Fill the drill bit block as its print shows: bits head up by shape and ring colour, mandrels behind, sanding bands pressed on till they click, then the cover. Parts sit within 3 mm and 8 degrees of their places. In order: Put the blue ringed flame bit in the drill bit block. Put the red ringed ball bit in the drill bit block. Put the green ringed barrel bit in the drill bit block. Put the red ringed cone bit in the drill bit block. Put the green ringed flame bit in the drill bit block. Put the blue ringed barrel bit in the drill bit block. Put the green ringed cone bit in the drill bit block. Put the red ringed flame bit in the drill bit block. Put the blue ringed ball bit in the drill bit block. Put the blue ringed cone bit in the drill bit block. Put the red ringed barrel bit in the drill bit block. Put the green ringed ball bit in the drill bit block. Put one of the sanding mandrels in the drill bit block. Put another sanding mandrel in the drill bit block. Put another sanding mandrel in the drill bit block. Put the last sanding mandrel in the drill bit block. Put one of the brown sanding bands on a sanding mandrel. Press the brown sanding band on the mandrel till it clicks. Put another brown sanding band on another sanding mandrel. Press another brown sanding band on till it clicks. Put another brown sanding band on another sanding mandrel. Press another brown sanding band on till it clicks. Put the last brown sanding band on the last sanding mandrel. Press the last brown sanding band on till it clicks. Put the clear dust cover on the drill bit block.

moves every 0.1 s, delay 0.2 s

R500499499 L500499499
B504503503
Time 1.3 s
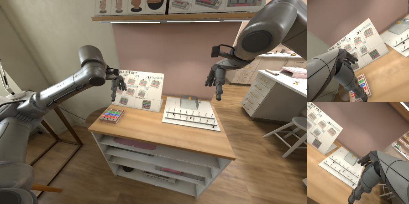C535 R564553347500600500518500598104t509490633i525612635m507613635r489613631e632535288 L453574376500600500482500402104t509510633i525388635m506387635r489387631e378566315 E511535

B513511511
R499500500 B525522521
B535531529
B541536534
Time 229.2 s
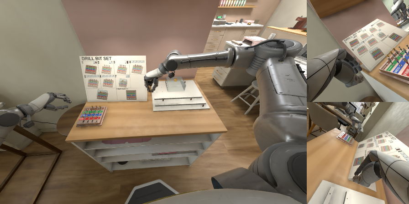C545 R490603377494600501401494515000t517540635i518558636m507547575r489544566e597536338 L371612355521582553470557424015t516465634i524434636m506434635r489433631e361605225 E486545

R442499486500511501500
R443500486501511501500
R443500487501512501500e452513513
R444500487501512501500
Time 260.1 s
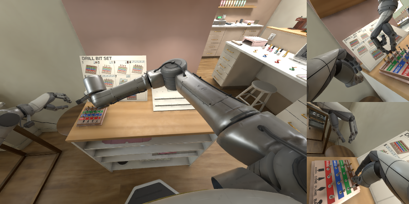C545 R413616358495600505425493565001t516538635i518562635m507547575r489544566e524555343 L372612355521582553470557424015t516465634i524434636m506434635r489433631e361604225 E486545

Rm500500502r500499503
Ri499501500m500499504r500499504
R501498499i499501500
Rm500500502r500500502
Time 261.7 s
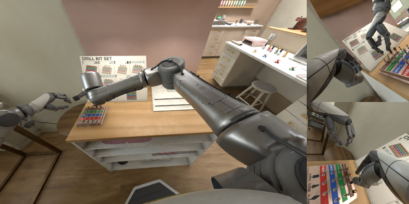C545 R409614360495600505425493565003t516537634i517565635m507547580r489543571e521553342 L372612355521582553470557424015t516465634i524434636m506434635r489433631e361604225 E486545

R501509499
Rt499496501
R501506500t499494501
R501502500
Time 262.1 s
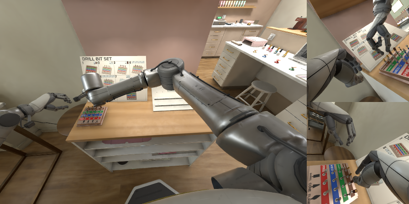C545 R409615361495600505424493565000t517540633i517565635m507547580r489543571e520554342 L372612356521582554470557424015t516465634i524434636m506434635r489433631e361605226 E486545

R501498500t499493502
R501495500t499493502
R502494499t499494502
R502495499
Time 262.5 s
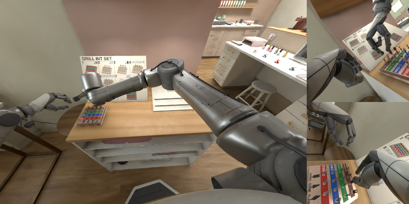C545 R409614360495600504424494565004t516536634i517565635m507547580r489543571e521554342 L372612356521582553470557424015t516465634i524434636m506434635r489433631e361604225 E486545

Rt500502499
Rt501504499
hold
R504495499t500500499i500503500
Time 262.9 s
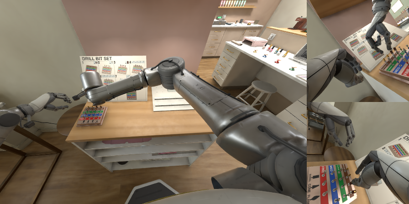C545 R409613360495600505425493565005t516534635i517565635m507547580r489543571e521553342 L372612355521582553470557424015t516465634i524434636m506434635r489433631e361604225 E486545

R509488499t500499500
R522486500500498500500e519488508
R539490501500496500500
R552496502499495500500
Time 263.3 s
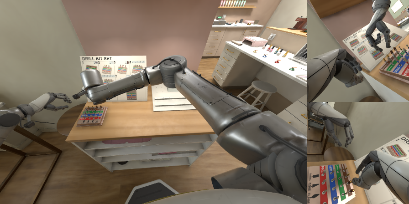C545 R413609360495600505424493565007t516534634i517567635m507547580r489543571e525550343 L372612355521582554470557424015t516465634i524434636m506434635r489433631e361604225 E486545

R557498502499494499500
R558500502499493499500e555493508
R558500502499493499500
R559500502499493499500
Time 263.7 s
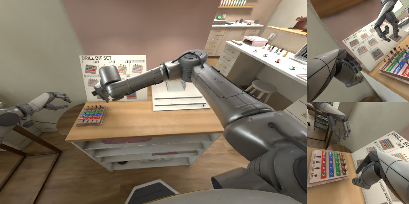C545 R434608361495600504419493558007t516534634i517567635m507547580r489543571e547548348 L372611355521582553470557424015t516465634i524434636m506434635r489433631e361604225 E486545

R559501502499492498500
R559500502499492498500
R559499502499492499500e554487490
R559499501499492499500e553485487
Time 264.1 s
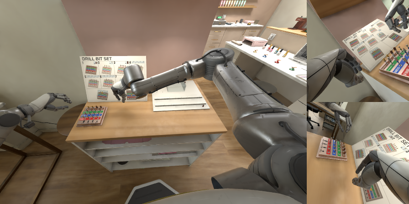C545 R458609362496600504413494549007t516534634i517567635m507547580r489543571e571546347 L372612355521582554470557424015t516465634i524434636m506434635r489433631e361604225 E486545

R559499502499492499500e552482483
R559500502499492499500
R559501502499491499500
R558499502499491499500
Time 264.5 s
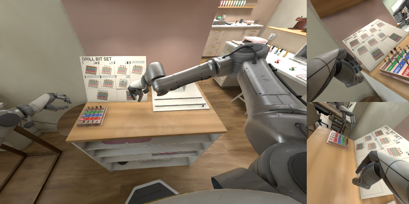C545 R481608363496600503408495539007t516534634i517567635m507547580r489543571e593539341 L372611355521582553470557424015t516465634i524434636m506434635r489433631e360604225 E486545

R559499502499492498500
R559499502499492498500e533476474
R559500502499491499500e531477473
R558500502499491499500
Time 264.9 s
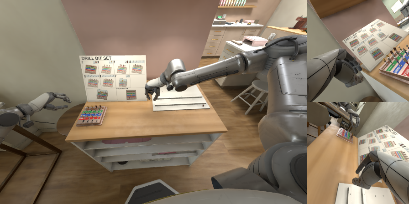C545 R505608364497600502404497528007t516534634i517567635m507547580r489543571e610531330 L371611355521582554470557424015t516465634i524434636m506434635r489433631e360604225 E486545

R558500502500492499500
R558499502500492498500
R559499502499492498500
R558499502499492499500
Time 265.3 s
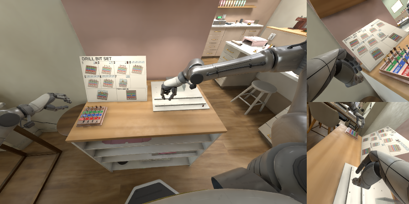C545 R528609366498600502401497516007t516534634i517567635m507547580r489543571e623527318 L371612355521582553470557424015t516465634i524434636m506434635r489433631e360604225 E486545

R558500502499492499500
R559500502499492499500e516501479
R559499502499493499500e513499481
R557498502499493499500e511499483
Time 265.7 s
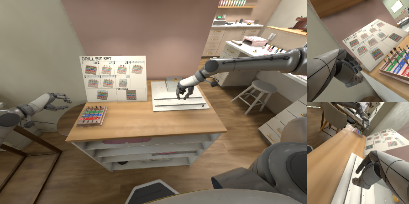C545 R552609367498600501400498505007t516534634i517567635m507547580r489543571e632528307 L371612355521582553470557424015t516465634i524434636m506434635r489433631e360604225 E486545

R557499501499494499500e509501486
R555505501499494499500e507503490
R549514502500495499500e504506496
R535521501500496499500
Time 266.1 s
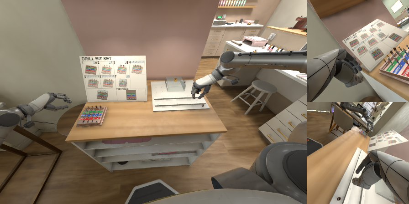C545 R575609368499600500400499497007t516534634i517567635m507547580r489543571e636527299 L371612356521582553470557424015t516465634i524434636m506434635r489433631e360604225 E486545

R518523500
R506517500
R501507499500500499500
hold
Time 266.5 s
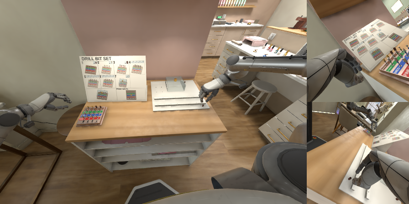C545 R584618368499600500400499493007t516534634i517567635m507547580r489543571e637530300 L371612356521582553470557424015t516465634i524434636m506434635r489433631e360604225 E486545

R500499499
hold
hold
R500499499
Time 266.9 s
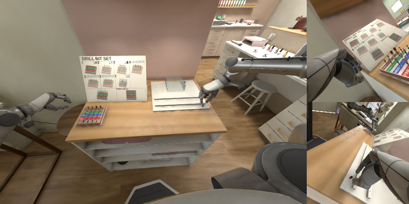C545 R584618368500600500400500493007t516534634i517567635m507547580r489543571e637531300 L371612356521582553470557424015t516465634i524434636m506434635r489433631e360604225 E486545

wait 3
R499505496
R499511494
R500514494
R500513497
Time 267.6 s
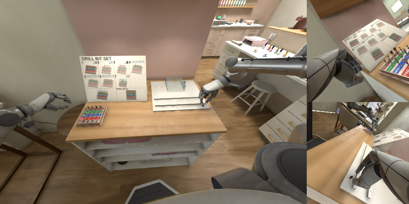C545 R584620367500600500400500493007t516534634i517567635m507547580r489543571e637531300 L371612356521582553470557424015t516465634i524434636m506434635r489433631e360604225 E486545

R500508498
hold
hold
Rt501502500i500499500
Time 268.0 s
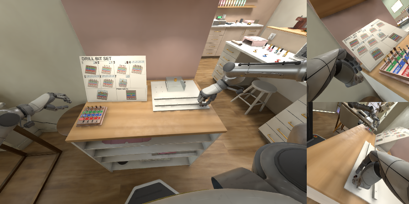C545 R584625366500600500400500493007t516534634i517567635m507547580r489543571e637532301 L371612355521582553470557424015t516465634i524434636m506434635r489433631e360604225 E486545

Rt501506500i500496500
Ri500496500
Rt501505500i500495500
Rt501505500i501495500
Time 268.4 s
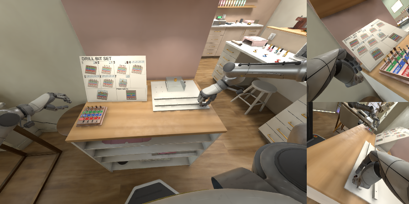C545 R584624366500600500400500493002t516538634i517565635m507547580r489543571e637532301 L371612356521582553470557424015t516465634i524434636m506434635r489433631e360604225 E486545

Rt501505500i501495500
Rt500504499i500496499m500500499
Rt500504498i500496498m500500497r500500497
Rm500500496
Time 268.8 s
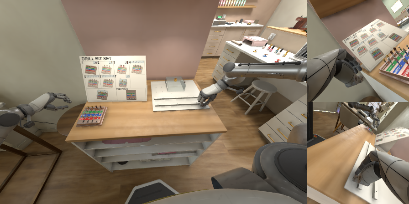C545 R584624366500600500400500493000t517541635i517562636m507547580r489543571e637532301 L371612356521582553470557424015t516465634i524434636m506434635r489433631e360604225 E486545

Rr500500497
Rm500500497r500501498
hold
hold
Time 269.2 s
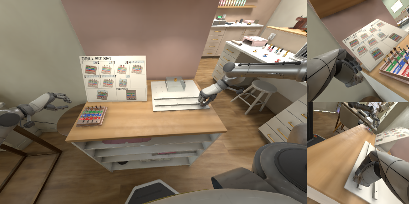C545 R584624366500600500400500493000t517541634i517561635m507547575r489544567e637532301 L371612356521582553470557424015t516465634i524434636m506434635r489433631e360604225 E486545

Rt500502499i500499499
Rt500500501i500500501m500500501
Rt500499500i500501500
hold
Rt500499499i500501499
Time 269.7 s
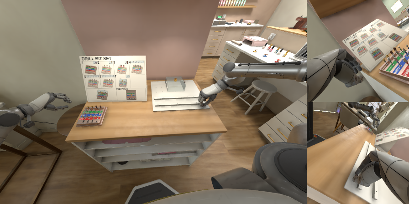C545 R584624366500600500400500493000t517540635i517562636m507547576r489544567e637532301 L371612356521582553470557424015t516465634i524434636m506434635r489433631e360604225 E486545

Rt500499500i500502500
Rt499496500i499504500
Rt499496500m500500501r500499501
Rm500500502r500499503
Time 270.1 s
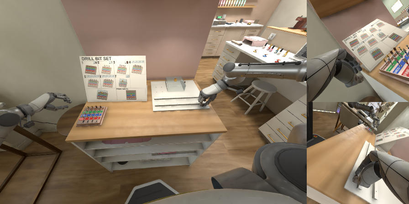C545 R584624366500600500400500493002t516538634i517564635m507547576r489544567e637532301 L371612356521582553470557424015t516465634i524434636m506434635r489433631e360604225 E486545

Rm500500502r500499503
Rm500500502r500500503
Rm500500502
R500499500
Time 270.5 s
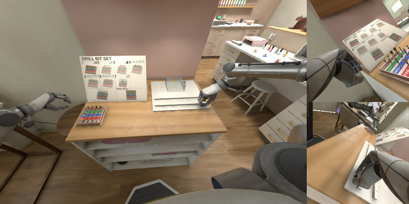C545 R584624366500600500400500493006t516535634i517567635m507547579r489543570e637532301 L371612356521582553470557424015t516465634i524434636m506434635r489433631e360604225 E486545

R500499501
R500499501
hold
hold
hold
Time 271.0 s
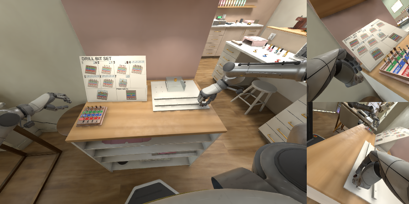C545 R584624367500600500400500493006t516535634i517567635m507547580r489544571e637532301 L371612356521582553470557424015t516465634i524434636m506434635r489433631e360604225 E486545

hold
Rt500502500i500499500
Rt501505500i501496500
hold
Rt501504500i501496500
Rt501504500i500496500
Rt501504500i500496500
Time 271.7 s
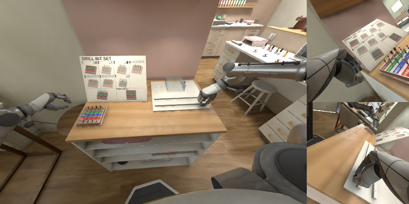C545 R584624367500600500400500493000t517539634i518563635m507547580r489544571e637532301 L371612356521582553470557424015t516465634i524434636m506434635r489433631e360604225 E486545

Rt500503499i500497499
Rt500503498i500497498m500500497r500500497
Rt501506498i501494498
Rm500500497r500500497
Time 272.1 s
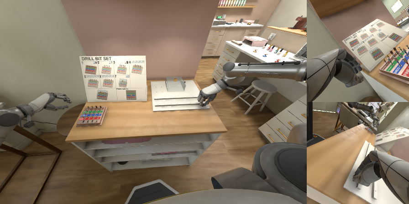C545 R584624367500600500400500493000t517540635i517562636m507547579r489544571e637532301 L371612356521582553470557424015t516465634i524434636m506434635r489433631e360604225 E486545

Rt500506499m500500497r500501497
hold
hold
hold
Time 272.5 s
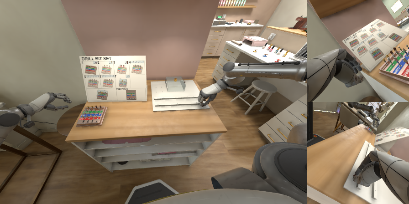C545 R584624367500600500400500493000t517541634i517561635m507548575r489544566e637532301 L371612356521582553470557424015t516465634i524434636m506434635r489433631e360604225 E486545

Rt500503499i500497499
Rt500500499i500499500
Rt500499500i500501500
hold
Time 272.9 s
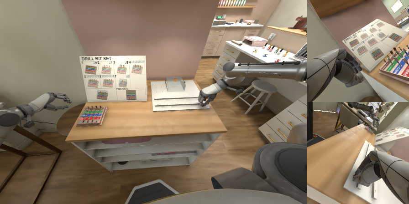C545 R584624367500600500400500493000t517540634i517562636m507548575r489545566e637532301 L371612356521582553470557424015t516465634i524434636m506434635r489433631e360604225 E486545

Rt500499500i500501500
Rt500499500i500502500
Rt499495500i499505500m500500501r500500501
Rm500500502r500499503
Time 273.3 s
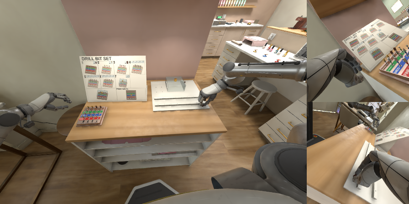C545 R584624367500600500400500493000t517539635i517563636m507548575r489545566e637532301 L371612356521582553470557424015t516465634i524434636m506434635r489433631e360604225 E486545

Ri500502500m500500502r500499504
Rm499500502r500499504
Rm499500502
Rm500500502
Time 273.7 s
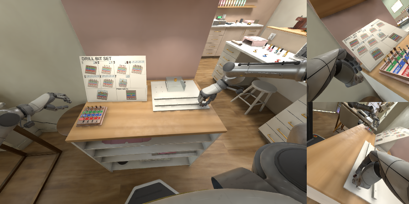C545 R584624367500600500400500493006t516534635i517566636m507548577r489543570e637532301 L371612356521582553470557424015t516465634i524434636m506434635r489433631e360604225 E486545

R500499498m500500502
R500499497
R500499496
Rm500499501
hold
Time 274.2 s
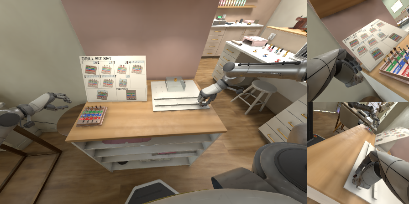C545 R584624366500600500400500493007t516534635i517566636m507548579r489543571e637532301 L371612356521582553470557424015t516465634i524434636m506434635r489433631e360604225 E486545

hold
Rt501505500i500496500
Rt501506500i500495500
Rt501506500i500495500
Rt501505500i501494500
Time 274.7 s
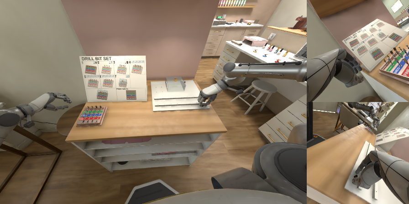C545 R584624366500600500400500493003t516537635i517564636m507547580r489543571e637532301 L371612356521582553470557424015t516465634i524434636m506434635r489433631e360604225 E486545

Rt500501500i500497500
Rt501505498i501495498m500500498r500500499
Rm500500497r500501497
Rt501508498i501494498m500500496r500500497
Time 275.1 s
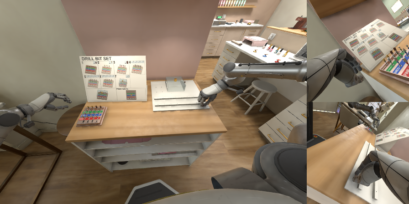C545 R584624366500600500400500493000t517539635i517561636m507547580r489543571e637532301 L371612356521582553470557424015t516465634i524434636m506434635r489433631e360604225 E486545

Rm500500497r500500497
Rt501506499m500500497r500501498
Rr500501498
hold
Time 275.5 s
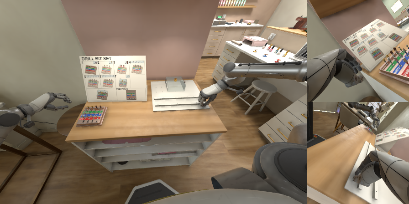C545 R584624366500600500400500493000t517541635i517561636m507547576r489544567e637532301 L371612356521582553470557424015t516465634i524434636m506434635r489433631e360604225 E486545

hold
R500489499
R499477499
R490465499500501500500
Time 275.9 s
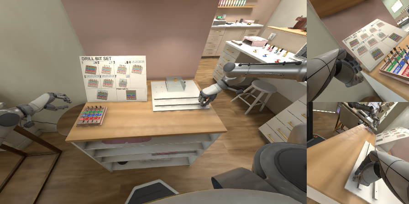C545 R584624366500600500400500493000t517541635i517560636m507547574r489544566e637532300 L371612356521582553470557424015t516465634i524434636m506434635r489433631e360604225 E486545

R478461498500502500500
R462472497500504500500e495490504
R449487497500505501500
R442497497500506501500
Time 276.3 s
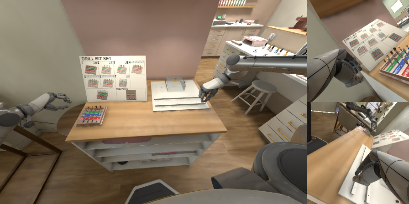C545 R578611366500600500400500495000t517541635i517560636m507547574r489544566e637527298 L371612356521582553470557424015t516465634i524434636m506434635r489433631e360604225 E486545

R441500497500507501500
R441499496501507501500
R441499496501507501500e481498526
R441500496501507502500e477498529
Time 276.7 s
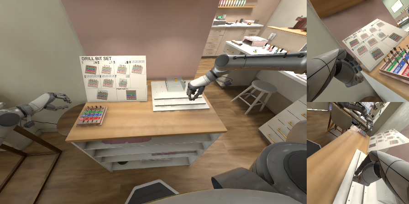C545 R555609365500600500400500504000t517541635i517560636m507547574r489544566e632528306 L371612356521582553470557424015t516465634i524434636m506434635r489433631e360604225 E486545

R440500496501508502500e474498530
R441500496501508501500
R441499496501508501500
R441499496501508502500
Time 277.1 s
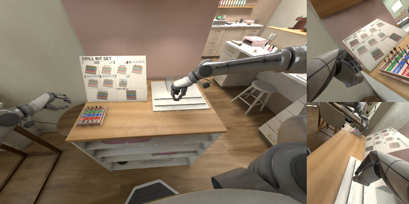C545 R531609364499600500401499515000t517541635i517560636m507547574r489544566e622526318 L371612355521582553470557424015t516465634i524434636m506434635r489433631e360604225 E486545

R441500496501509502500
R441500496501509502500
R441500497501509502500
R442500497501509502500
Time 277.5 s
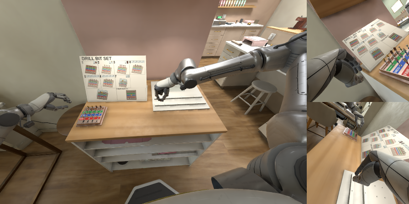C545 R506609363498600501404498526000t517541635i517560636m507547574r489544566e608530331 L371612355521582553470557424015t516465634i524434636m506434635r489433631e360604225 E486545

R442500497501509502500e454522527
R442501497501508502500e449521525
R441500497501508501500e448518522
R442500497501509501500e444518518
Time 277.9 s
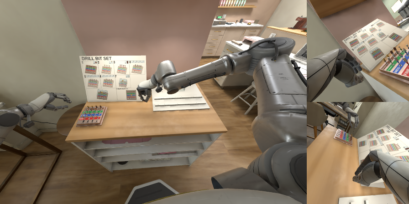C545 R482609361497600501408497538000t517541635i517560636m507547574r489544566e590538342 L371612355521582553470557424015t516465634i524434636m506434635r489433631e360604225 E486545

R442500497501509502500e442518514
R442499497502508502500e443515511
R442499497501508501500
R442500497501508501500
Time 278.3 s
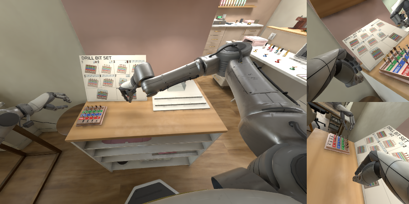C545 R458609360496600502413496549000t517541635i517560636m507547574r489544566e567544348 L372611355521582553470557424015t516465634i524434636m506434635r489433631e361604225 E486545

R442501497501508501500
R442500498501507501500e439510495
R442499498501507502500e439507491
R444500497501506501500e439506488
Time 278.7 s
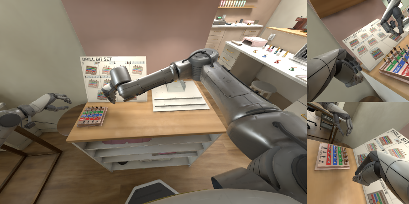C545 R433610359496600503418495558000t517541635i517560636m507547574r489544566e542549348 L372613355521582553470557424015t516465634i524434636m506434635r489433631e361605225 E486545

R449500497502506501500e444506484
R462505498502505501500
R477508499
R491508500
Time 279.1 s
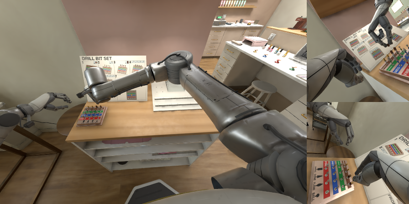C545 R411610358496600504423494564000t517541635i517560636m507547574r489544566e521549342 L372612355521582553470557424015t516465634i524434636m506434635r489433631e361604225 E486545

R499503500500501501500
hold
hold
hold
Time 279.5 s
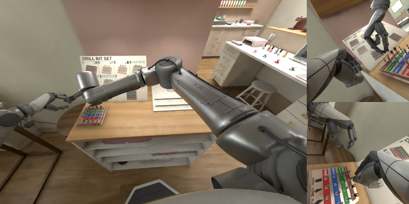C545 R407612358495600504425494566000t517541635i517560636m507547574r489544566e518552341 L372612355521582553470557424015t516465634i524434636m506434635r489433631e361604225 E486545

hold
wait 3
R499500497
R498501496
R498502496
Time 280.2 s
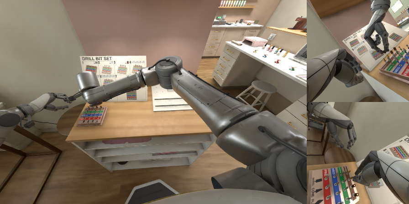C545 R407612358495600504425493566000t517541635i517560636m507547574r489544566e518552341 L372612355521582553470557424015t516465634i524434636m506434635r489433631e361604225 E486545

R500502498
R501502499
R502503499
R502504499
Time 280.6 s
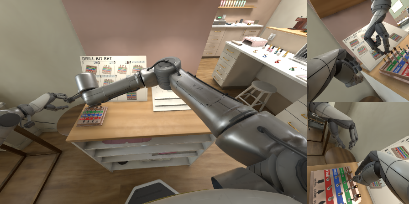C545 R406614357495600504425493566000t517541635i517560636m507547574r489544566e517553340 L372612355521582553470557424015t516465634i524434636m506434635r489433631e361604225 E486545

R501505499
R501504498
R501503498
R502502498
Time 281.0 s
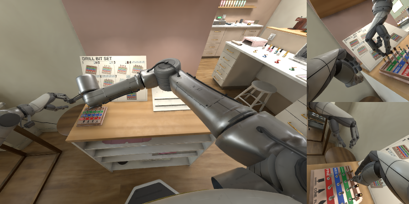C545 R406616357495600504425493566000t517541635i517560636m507547574r489544566e517555340 L372612355521582553470557424015t516465634i524434636m506434635r489433631e361604225 E486545

R502500499
hold
hold
Rt501505499i501496499
